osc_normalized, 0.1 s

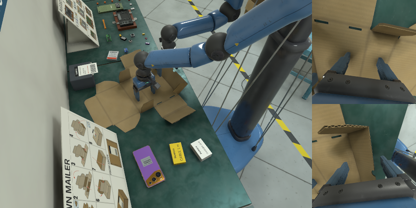R 376 -160 41, 0 0 -100, -95 -31 0, 94. L 523 -47 15, 0 0 -100, 95 31 0, 79. Base. Camera 627 662 870, -13 -59 -80, -97 24 -2

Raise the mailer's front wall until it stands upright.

[0.025, 0.004, 0.008, 0.000, 0.000, 0.000, -0.14, 0.000, 0.000, 0.000, 0.000, 0.000, 0.000, -0.70, 0.000, 0.000, 0.000]
